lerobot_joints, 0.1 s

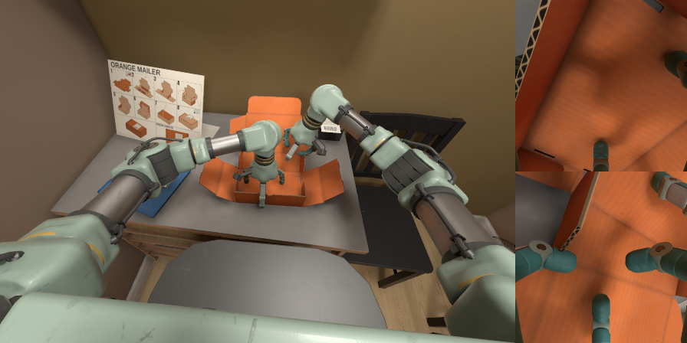R joints 66 17 -62 66 103 -104 -21, 612 -73 74, 5 27 -96, -8 96 26, 48, tips 0 -32 132, 27 16 133, -28 16 132. L joints 64 13 -79 85 106 -114 -12, 482 22 18, -7 0 -100, 47 88 -3, 124, tips 0 70 146, 56 -32 147, -66 -38 146. Torso joints 406. Base. Head 5 52. Camera 97 7 614, 61 5 -79, 9 -100 0
{"right_j1.pos": 66.1, "right_j2.pos": 16.8, "right_j3.pos": -61.8, "right_j4.pos": 65.6, "right_j5.pos": 102.7, "right_j6.pos": -103.7, "right_j7.pos": -20.7, "right_grip.pos": 34, "right_thumb_x.pos": 0.0, "right_thumb_y.pos": -31.9, "right_thumb_z.pos": 132.0, "right_index_x.pos": 27.4, "right_index_y.pos": 16.0, "right_index_z.pos": 132.6, "right_middle_x.pos": -27.8, "right_middle_y.pos": 16.0, "right_middle_z.pos": 132.3, "left_j1.pos": 64.4, "left_j2.pos": 13.1, "left_j3.pos": -79.3, "left_j4.pos": 84.6, "left_j5.pos": 105.9, "left_j6.pos": -114.0, "left_j7.pos": -11.9, "left_grip.pos": 87, "left_thumb_x.pos": 0.0, "left_thumb_y.pos": 70.0, "left_thumb_z.pos": 146.1, "left_index_x.pos": 56.2, "left_index_y.pos": -31.5, "left_index_z.pos": 147.2, "left_middle_x.pos": -65.5, "left_middle_y.pos": -38.1, "left_middle_z.pos": 145.6, "t1.pos": 406.0, "forward.pos": 0.0, "left.pos": 0.0, "turn_left.pos": 0.0, "pan.pos": 5.0, "tilt.pos": 52.0}

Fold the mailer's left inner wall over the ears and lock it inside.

{"right_j1.pos": 64.5, "right_j2.pos": 19.9, "right_j3.pos": -60.2, "right_j4.pos": 70.5, "right_j5.pos": 108.3, "right_j6.pos": -105.4, "right_j7.pos": -24.7, "right_grip.pos": 34, "right_thumb_x.pos": 0.0, "right_thumb_y.pos": -32.5, "right_thumb_z.pos": 133.0, "right_index_x.pos": 27.6, "right_index_y.pos": 16.2, "right_index_z.pos": 132.8, "right_middle_x.pos": -28.1, "right_middle_y.pos": 16.1, "right_middle_z.pos": 132.4, "left_j1.pos": 63.0, "left_j2.pos": 12.8, "left_j3.pos": -78.6, "left_j4.pos": 81.7, "left_j5.pos": 106.1, "left_j6.pos": -113.3, "left_j7.pos": -15.5, "left_grip.pos": 78, "left_thumb_x.pos": 0.0, "left_thumb_y.pos": 65.9, "left_thumb_z.pos": 147.0, "left_index_x.pos": 57.2, "left_index_y.pos": -33.5, "left_index_z.pos": 147.2, "left_middle_x.pos": -60.5, "left_middle_y.pos": -35.1, "left_middle_z.pos": 147.6, "t1.pos": 405.4, "forward.pos": -0.1, "left.pos": 0.1, "turn_left.pos": 0.0, "pan.pos": 5.2, "tilt.pos": 52.0}
